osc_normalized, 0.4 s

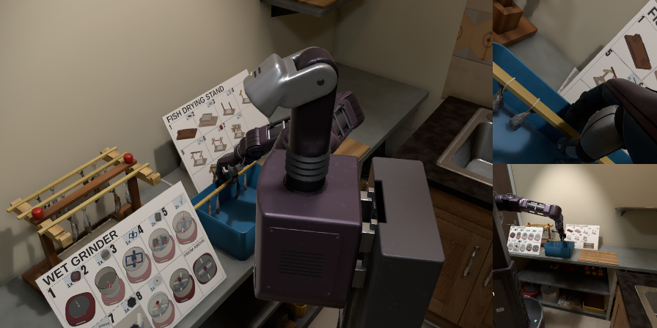R 271 -547 124, 0 0 -100, 87 -49 0, 17, tips 12 24 105, 20 54 105, 6 54 106, -8 34 55, -18 33 50. Base. Camera 58 624 1079, 11 -79 -60, -99 -14 1

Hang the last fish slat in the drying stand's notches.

[0.000, 0.000, 0.000, 0.000, 0.000, 0.000, 1.00, 0.000, 0.035, 0.000, 0.001, -0.052, 0.000, 0.000, -0.036, 0.001, 0.000, 0.000, 0.000, 0.000, 0.000, 0.000, 0.000, 0.000, 0.000]
